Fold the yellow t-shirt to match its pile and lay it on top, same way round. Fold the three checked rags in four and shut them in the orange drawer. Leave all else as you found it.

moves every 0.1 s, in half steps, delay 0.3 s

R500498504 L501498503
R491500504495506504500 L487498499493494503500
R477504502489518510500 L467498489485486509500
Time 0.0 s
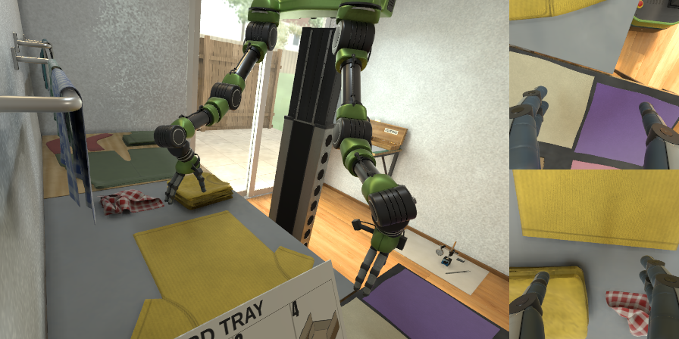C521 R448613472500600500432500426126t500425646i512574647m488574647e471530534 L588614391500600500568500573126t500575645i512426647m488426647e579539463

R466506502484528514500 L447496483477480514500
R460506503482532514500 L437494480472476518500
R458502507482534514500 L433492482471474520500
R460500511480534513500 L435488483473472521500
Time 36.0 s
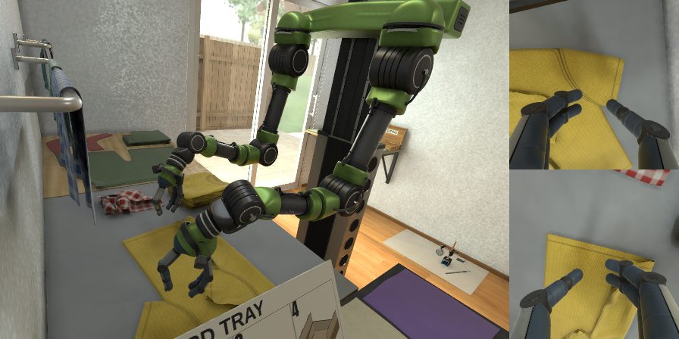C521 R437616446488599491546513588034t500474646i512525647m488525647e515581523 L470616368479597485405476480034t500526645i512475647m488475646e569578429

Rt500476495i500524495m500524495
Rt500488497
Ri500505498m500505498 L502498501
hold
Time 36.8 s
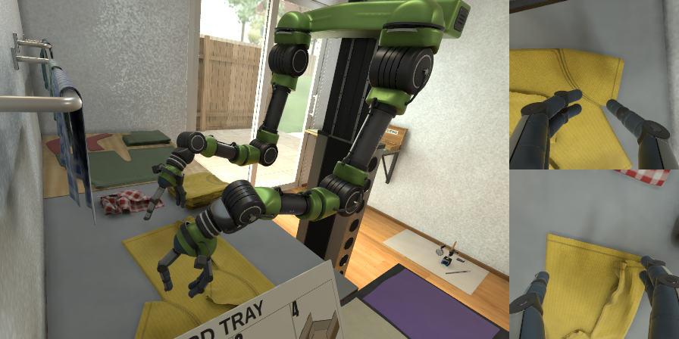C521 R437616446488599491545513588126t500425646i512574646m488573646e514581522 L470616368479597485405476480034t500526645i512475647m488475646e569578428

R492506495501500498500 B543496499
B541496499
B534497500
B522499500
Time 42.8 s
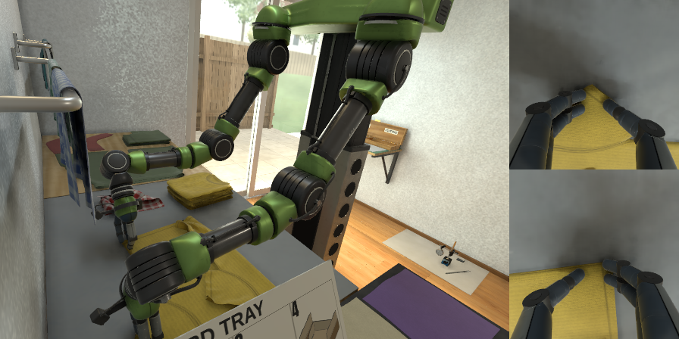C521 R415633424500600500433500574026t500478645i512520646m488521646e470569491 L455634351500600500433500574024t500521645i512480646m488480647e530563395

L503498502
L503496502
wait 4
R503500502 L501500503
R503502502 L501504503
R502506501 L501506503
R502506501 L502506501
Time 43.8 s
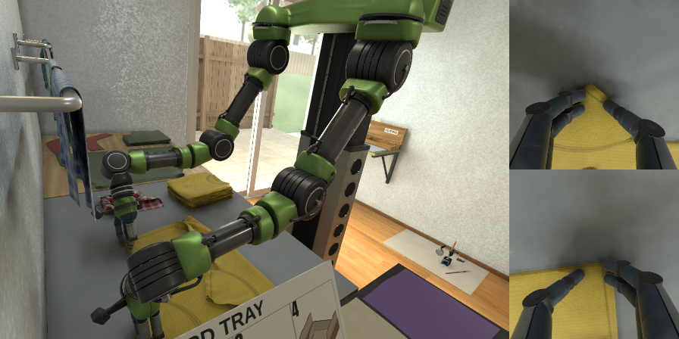C521 R415633424500600500433500574026t500478645i512520646m488521646e470569491 L455633351500600500433500574024t500521645i512480646m488480647e531563395

R502506501 L502508501
L502506501500498500500
hold
hold
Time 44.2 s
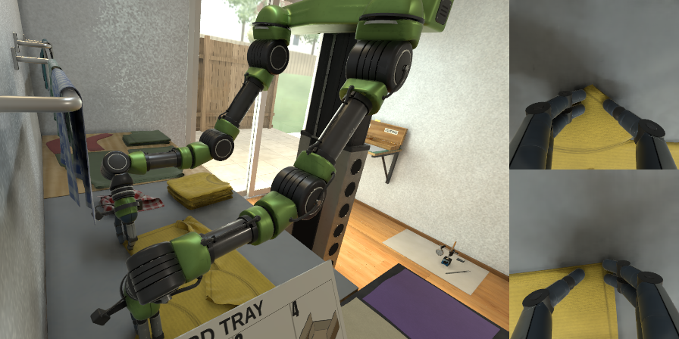C521 R415634424500600500433500574026t500478645i512520646m488521646e470569491 L455634351500600500433500574024t500521645i512480646m488480647e530563394

hold
Lm500499500
hold
hold
Rt500505500i500495500m500496500 Lt500496500i500504500m500504500
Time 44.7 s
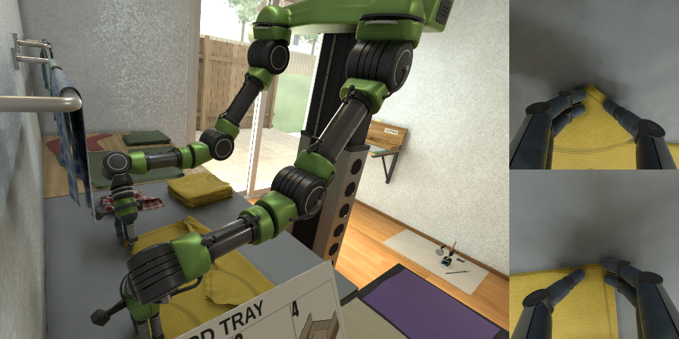C521 R415634424500600500433500574025t500478645i512520646m488521646e470569491 L455634351500600500432500574023t500521645i512480646m488480646e530563394

R503504499
R504504498 L503506502t500496500
Rt500504500i500495500m500496500 Lt500496500i500504500m500504500
R506504499t500504500i500495500 Lt500496501i500504501
R507504497t500504500m500497500 Lm500503501
R507504497t500504500i500495500m500497501 Lt500496501i500504501m500503501
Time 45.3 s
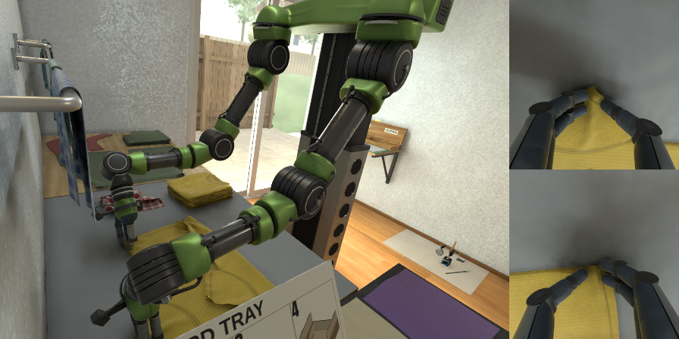C521 R415634423500600500433500574016t500483645i512516646m488517646e470569491 L455634351500600500432500574015t500516645i512484646m488484646e530563394

R507504497t500504500i500495500m500497501 Lt500495500i500505500m500504501
R507504497t500504500m500497500 Lt500495500i500506500m500505500
R507506497t500504500i500495500m500496500 Lt500495500i500506500m500505500
R507506497t500504500i500495500m500496500 Lt500495500i500506500m500505500
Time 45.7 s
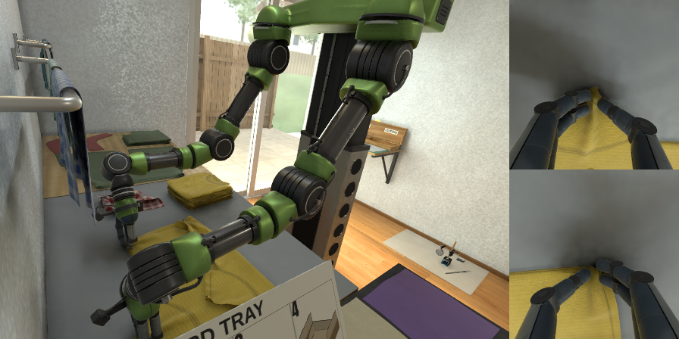C521 R416634423500600500433500574007t500488645i512510647m488513646e470569491 L455634351500600500432499574006t500512646i512489647m488488647e530563394

Ri500495500 Lt500495500i500506499m500504500
R503504499t500504501i500495500m500496501 L503506502t500500499i500507499m500505500
Ri500495500m500496501 Lt500500499i500504499m500506499
Rt500504500 L503506502i500502499m500507499
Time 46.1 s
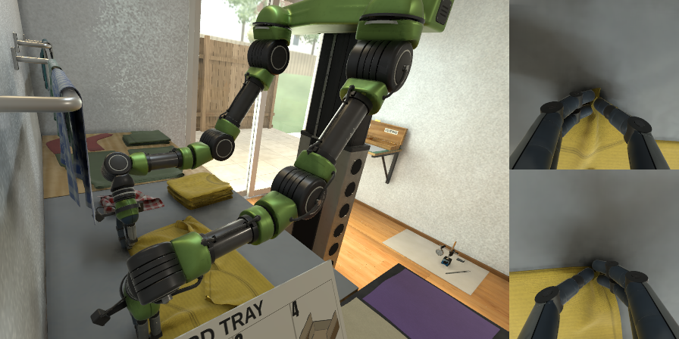C521 R416634422500600500433500574000t500492645i512505646m488509646e470569490 L455634351500600500432500574000t500508646i512493648m488492647e530563394

Rt500505500m500494500 Li500501499m500506500
Rt500502499i500498499m500498499 Lt500493497i500507497m500505498
Rt500514493i500489494m500489495 Lt500482491i500516493m500513493
Rt500525484i500479488m500480489 Lt500471483i500525487m500521487
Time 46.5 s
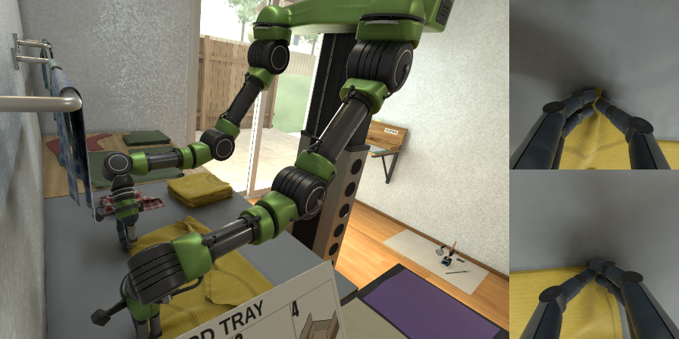C521 R416634422500600500433500574000t500494647i512503648m488507648e470569490 L455634351500600500432500574000t500510646i512494647m488496647e530563394

Rt500532478i500473484m500473485 Lt500469480i500526485m500524486
Ri500475485m500474486 Lm500523486
hold
Ri500479487
hold
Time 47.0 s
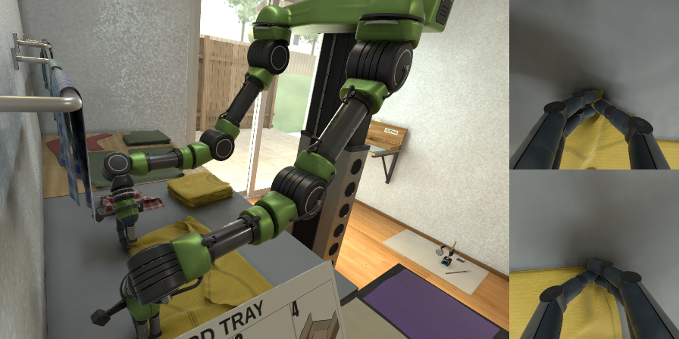C521 R416634422500600500433500574000t500496645i512498645m488506646e470569490 L455634351500600500432500574000t500508645i512497647m488497646e530563395

R503502502498500503500 L503496502497500501500
R505496503496500507500 L504482505494500506500
R504490505492500509500 L506466506490500508500
R506484506490500512500t500529480 L509456508490500512500
R507480507488500511500 L510452511488500511500
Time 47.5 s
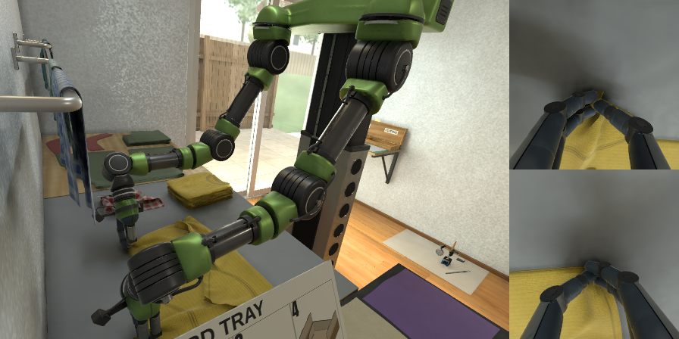C521 R416634422499600499433500574000t500497645i512496645m488506646e471569491 L455634351499600499432500574000t500508644i512497646m488497646e531564395

R509480508490500512500 L513454513490500512500
R509480508488500511500 L515456514488500511500
R509482508490500512500 L518458516490500512500
R509482508490500512500 L520458517490500512500
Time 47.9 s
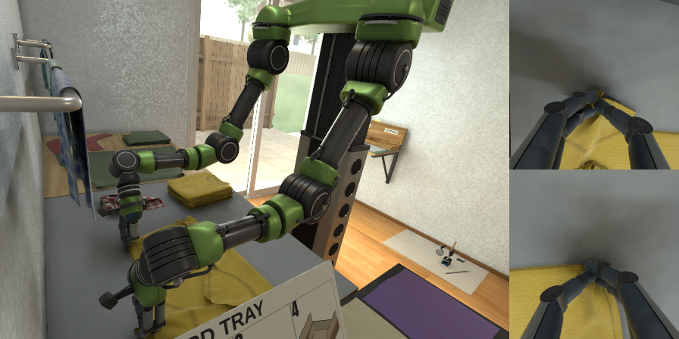C521 R417631422492599493433500574000t500497645i512496645m488506646e476573495 L456626352492599493432500574000t500508644i512497646m488497646e537569401

R510482511490500512500 L522458521490500512500
R511482512488500511500 L524458522488500511500
R513482513488500511500 L527460524488500511500
R513482513488500511500 L528462527488500511500
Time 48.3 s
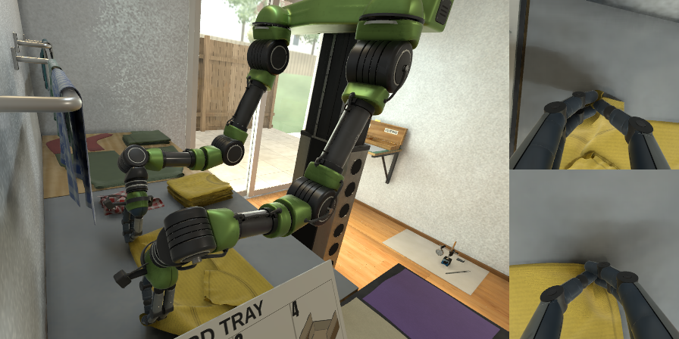C521 R418628423485598487433499574000t500497644i512495645m488506646e481576499 L459619354485598487432500574000t500507644i512497646m488497646e544574406

R515484514490500512500 L530464528491500511500
R517486515490500512500 L531466529491500511500
R517486515490500512500 L533468530490500512500
R518486516490500512500 L536472532488500511500
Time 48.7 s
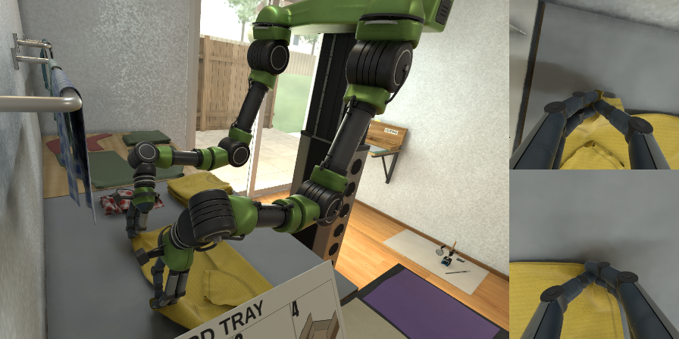C521 R420626425479596481433500574000t500497644i512495645m488506646e487578504 L463613358478596480432500574000t500507644i512497646m488497646e551578413

R517486518490498512500 L537474535488500511500
R517488518487500513500 L537476535488500511500
R517490518487500513500 L539478536490500512500
R520492517488500511500 L539480536490500512500
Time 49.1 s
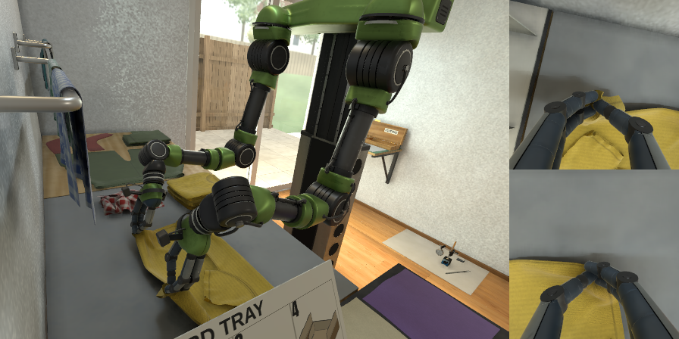C521 R423623428472593475433499574000t500497644i512495644m488506646e493581509 L469608363472592474432500574000t500507644i512497646m488497646e558580420

R520492517490500512500 L540482537490500512500
R517494515491500511500 L533486530492500509500
L522492518494500506500
R504496505 L509496508
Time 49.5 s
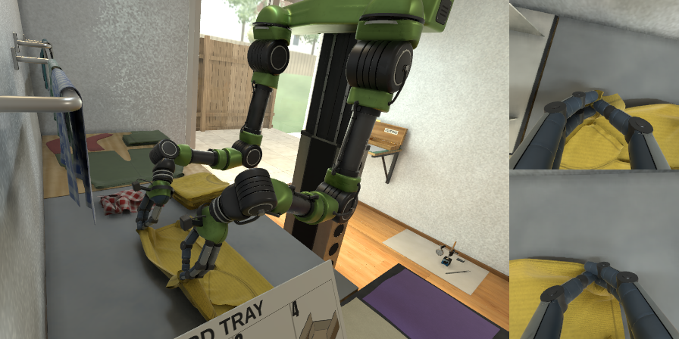C521 R425622430465588469433500574000t500497644i512495644m488507646e499582515 L475604369465588469432500573000t500507644i512497646m488497646e568582428

hold
hold
hold
hold
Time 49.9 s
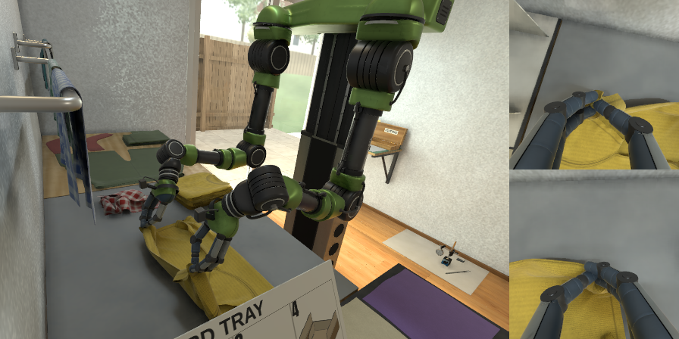C521 R426621431463587467433500574000t500498644i512495644m488507646e502582517 L477603371463587466432500573000t500507644i512497646m488497646e571583431

hold
hold
hold
hold
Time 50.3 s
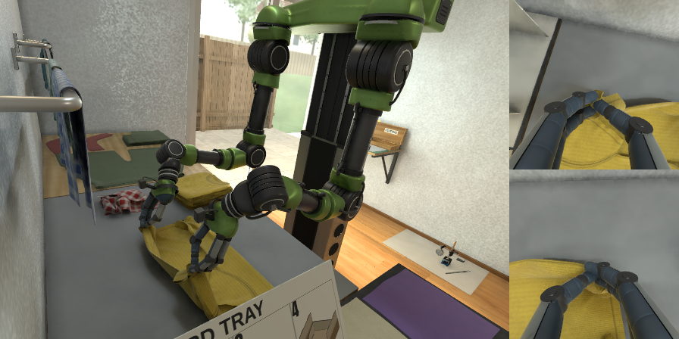C521 R426621431463587467433500574000t500498644i512495644m488507646e502582517 L477603371463587466432500573000t500507644i512497646m488497646e571583431

R506496506496500502500 L516494512496502502500
R512492510494500506500 L529490525493502507500
R518492516489498510500 L540490534491502511500
R522492518488498511500 L544494539490500512500
R521496520488500511500 L544498539490500512500
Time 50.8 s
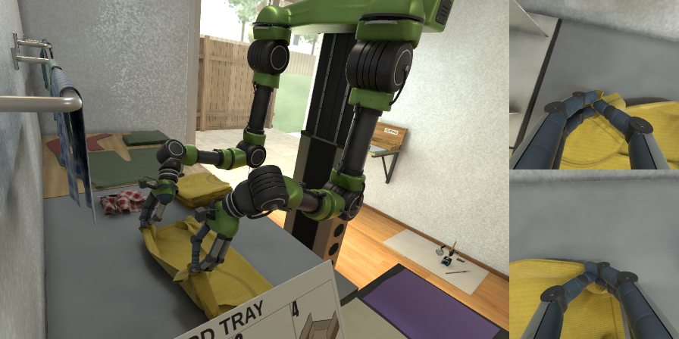C521 R427621432462586466433500574000t500498644i512495644m488507646e503582518 L479603373462586465433500574000t500507644i512497646m488497646e574583433

R519498519490500512500 L542502538488500511500
R517502518490500512500 L539506536488500511500
R518502516490500512500 L539508536488500511500
R520504517488500511500 L539510536490500512500
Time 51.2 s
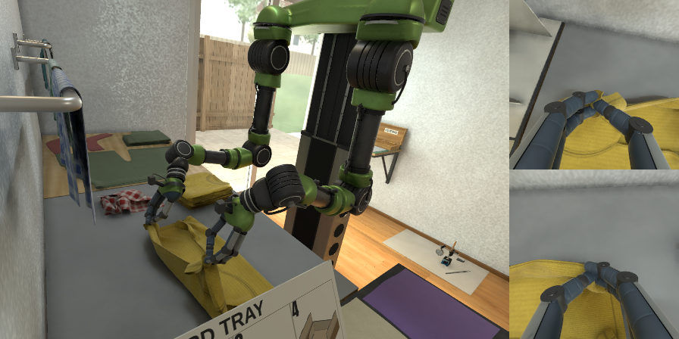C521 R430620435457581460432500574000t500498644i512495644m488507647e510583523 L486602379456581461433500574000t500507644i512497646m488497646e584582443

R520504517488500511500 L539512536489500514500
R518506516489500514500 L538516533489500514500
R517506515489500514500 L536520532488500511500
R517510515490500512500 L535522531488500511500
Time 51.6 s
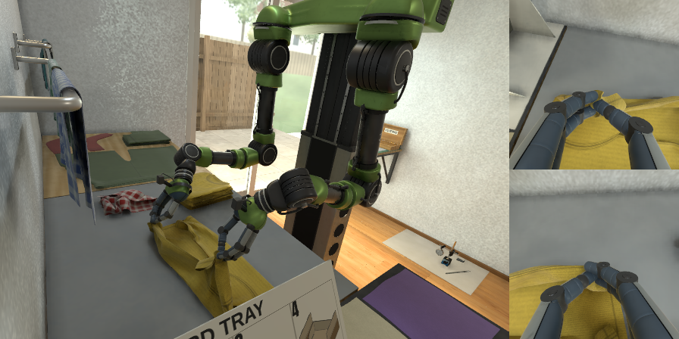C521 R433620437451575455432500574000t500498644i512495644m488507647e516582528 L492603385450575456433500574000t500507644i512497646m488497646e595578452

R515510514488500511500 L533524530488500511500
R515512514488500511500 L531528529490500512500
R515512514490500512500 L529530525490500512500
R513512513490500512500 L527532524490500512500
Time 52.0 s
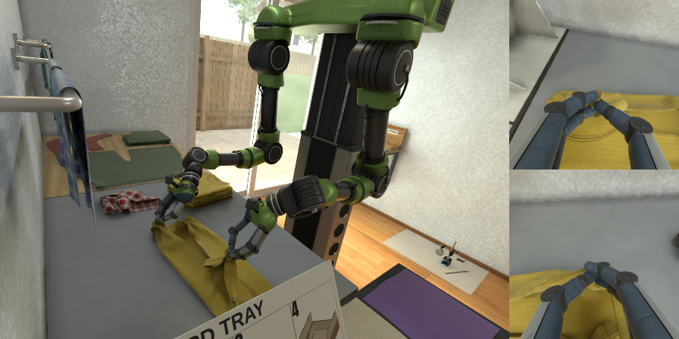C521 R435622439446568450432500574000t500498644i512495644m488507647e522581533 L498607390445568451433500574000t500507644i512497646m488497646e605573460

R511512512490500512500 L524532522488500511500
R507508507 L517524515
L509512508495500504500
hold
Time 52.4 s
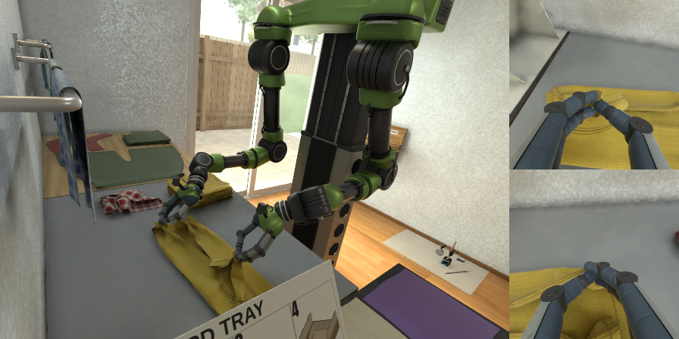C521 R437624441441561446432500574000t500498644i512495644m488507647e526580536 L502612394441561447433500574000t500507644i512497646m488497646e612568466

hold
hold
hold
hold
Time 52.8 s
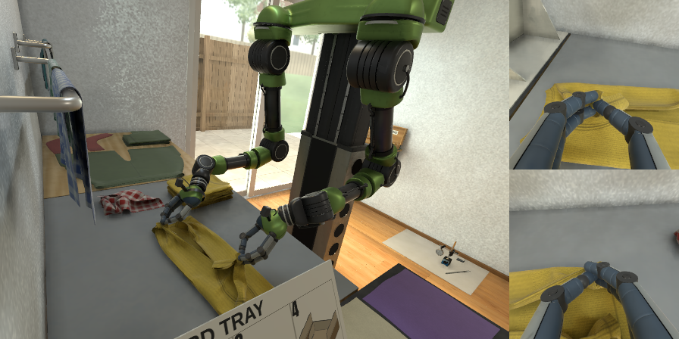C521 R438624442440559445432500574000t500498644i512495644m488507647e527579536 L503614395440559446433500574000t500507644i512497646m488497646e613567467

hold
R489500491505500496500 L476498478506498494500
R478500482509502489500 L454494457512498489500
R469498474514502485500 L436478443514500485500
R468496473516500482500 L437466442516500482500
R468494473516500482500 L439460443516500482500
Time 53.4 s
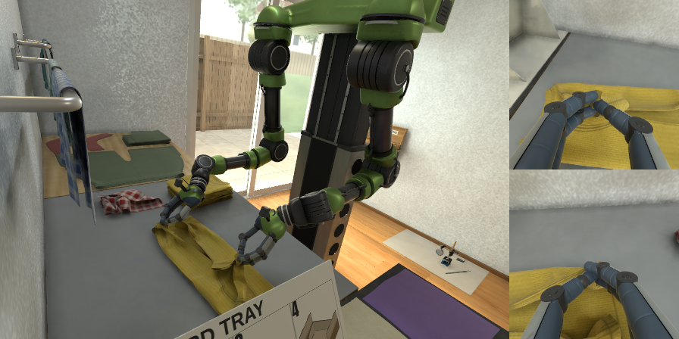C521 R436624441441561447432500574000t500498644i512495644m488507647e525580535 L500613392442561447433500574000t500507644i512497646m488497646e610570464

R469496474516500482500 L441462444516498482500
R472498473516500482500 L439472443516500482500
R474500474516500482500 L437480442516500482500
R474500477514500485500 L439492443514500485500
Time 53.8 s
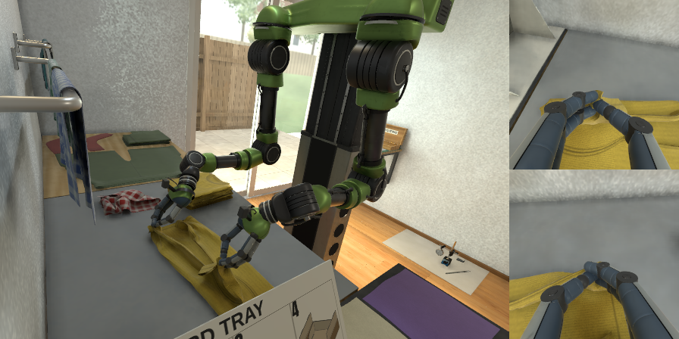C521 R431624436448571453433500574000t500498644i512495644m488507647e516582528 L489608382448572453433500574000t500507644i512497646m488497646e595578452

R478502479512500489500 L444500446510500488500t500472482
R482502484508500491500 L456508458507500493500
R487502487 L469508471505500496500
R495500497500500500500 L491506492500500500500
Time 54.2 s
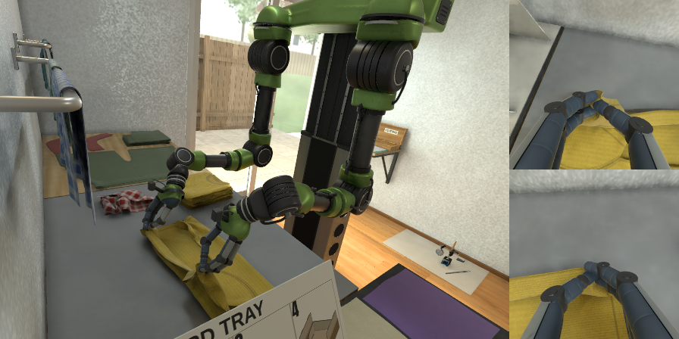C521 R426625432455580459433500574000t500498644i512495644m488507647e507583521 L479607373455580460432500574000t500507644i512497646m488497646e579582438

R502500504497500505500 L511500512495500504500
R512498510491500511500 L533496530491500511500
R517498515486500515500 L546496543486500515500
R521498520484500518500 L555498548484500518500
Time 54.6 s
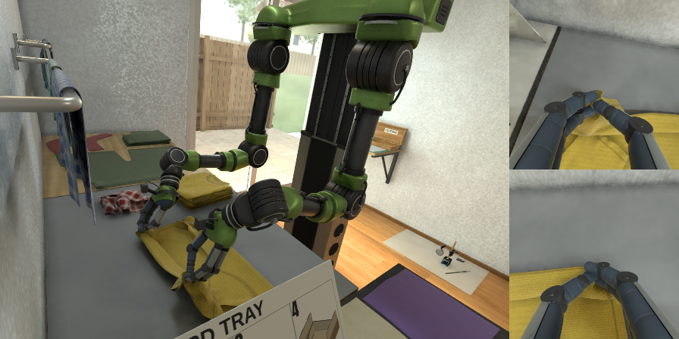C521 R425625430456581460433500574000t500498644i512495644m488507647e505583520 L476608370456581460432500574000t500507644i512497646m488497646e575583435

R521498520482500522500 L555504551482500522500
R522500518482500522500 L554512550482500522500
R522504518481500519500 L553518547481500519500
R522506518482500517500 L551526546482500517500
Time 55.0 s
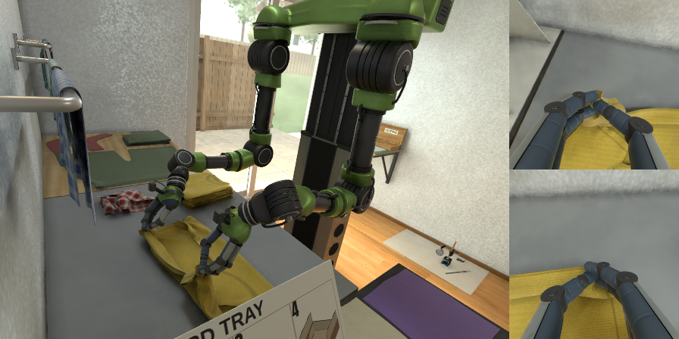C521 R428625433449573454433500574000t500498644i512495644m488507647e512582525 L484608377449573454433499574000t500507644i512497646m488497646e588581446

R521508520484500518500 L550532545484500518500
R519510519484500518500 L548538544484500518500
R517512518484500518500 L545544540484500518500
R517514515485500517500 L541548536485500517500
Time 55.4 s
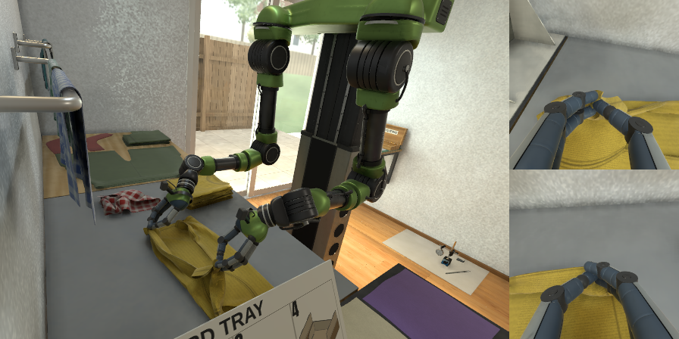C521 R431625435442562447433500574000t500498644i512495644m488507647e519582531 L492611385442562447433499574000t500507644i512497646m488497646e601575457

R517516515486500515500 L537548531486500515500
R514514511489500514500 L531548526487498513500
R510514511489500514500 L527548524487498513500
R509512508491500511500 L522544518489500510500
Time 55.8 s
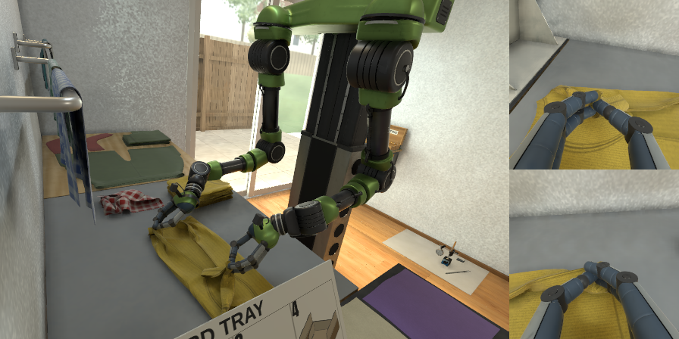C521 R433627438436551442433500574000t500498644i512495644m488507647e524580534 L499619391436551443433499574000t500507644i512497646m488497646e610570464

R508510510493500507500 L518538513493500507500
R507508507 L509524508
L504512505
hold
